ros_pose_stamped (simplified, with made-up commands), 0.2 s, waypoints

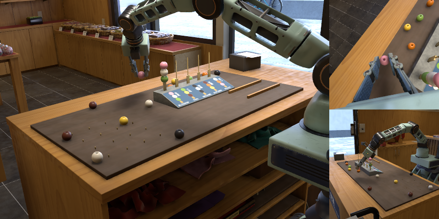R 788 50 115, 43 -39 -81, -67 -74 0, 28. Base. Camera -357 842 468, 73 -58 -35, -63 -77 -5
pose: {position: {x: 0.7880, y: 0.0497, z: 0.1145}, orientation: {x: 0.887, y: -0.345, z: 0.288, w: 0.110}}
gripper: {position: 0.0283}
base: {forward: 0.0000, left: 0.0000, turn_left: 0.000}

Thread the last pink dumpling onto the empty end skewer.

pose: {position: {x: 0.7879, y: 0.0507, z: 0.1138}, orientation: {x: 0.885, y: -0.349, z: 0.287, w: 0.111}}
gripper: {position: 0.0215}
base: {forward: 0.0009, left: -0.0310, turn_left: 0.002}
